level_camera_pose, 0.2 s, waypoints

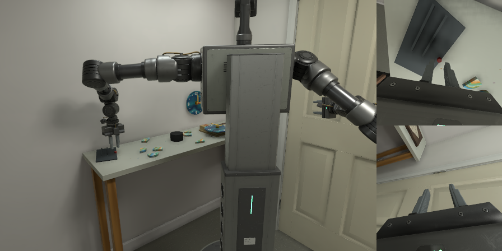R 708 270 1315, -17 17 97, -4 -99 17, 48. L -420 456 1263, 0 100 0, 77 1 64, 25. Base. Camera 504, -1 26 96, 100 2 0
R677567579483517597496401517048 L395614566500600500577501564025 B500500500

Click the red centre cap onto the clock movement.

R677568579 L395615566500600500577501564025
